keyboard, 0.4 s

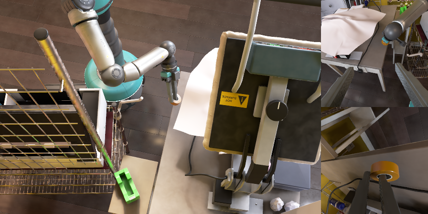R 67 1386 637, 13 76 -64, 68 40 61, 17. L 87 1122 1002, 14 60 -78, -99 9 -11, 80. Camera 2228, 1 92 39, 100 -1 0

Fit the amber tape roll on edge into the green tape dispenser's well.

R> a40 r21 s82 k5 q2 j13 x6
